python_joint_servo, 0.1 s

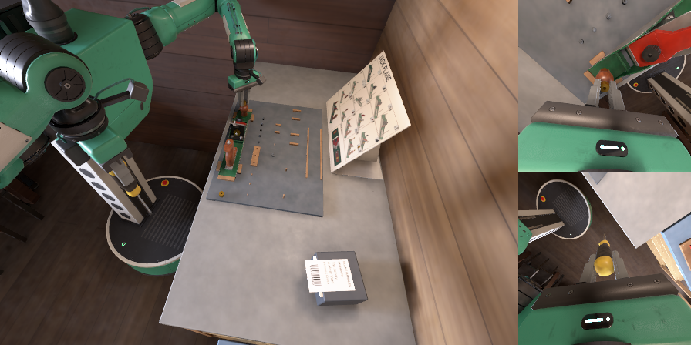R joints 117 60 -78 127 -56 108 4, 375 -255 335, 0 1 -100, 94 -35 -1, 28. L joints 107 74 -111 133 90 -83 -159, 409 330 89, 0 1 -100, -61 -79 0, 16. Torso joints 614. Base. Camera 694 -435 716, -15 57 -81, 95 31 4
right.servo_j([2.043, 1.050, -1.364, 2.217, -0.980, 1.883, 0.077])
right.gripper.move(0.028)
left.servo_j([1.859, 1.291, -1.941, 2.320, 1.562, -1.454, -2.781])
left.gripper.move(0.016)
torso.move(0.614)
base.move(0.000, 0.000, 0.000)

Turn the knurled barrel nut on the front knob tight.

right.gripper.move(0.000)
left.servo_j([1.859, 1.290, -1.941, 2.319, 1.564, -1.454, -2.781])
left.gripper.move(0.031)
